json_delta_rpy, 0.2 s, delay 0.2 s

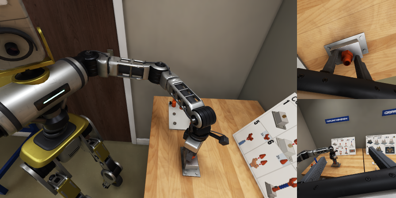R 237 -291 507, 82 56 -10, 57 -82 9, 110. L 548 180 61, 0 0 -100, -16 -99 0, 42. Base. Camera 555 -197 624, -36 68 -64, 89 46 -1

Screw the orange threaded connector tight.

{"left": {"position": {"x": 0.0, "y": 0.0, "z": 0.1}, "rotation": {"roll": 0.4, "pitch": 0.1, "yaw": 23.8}}}
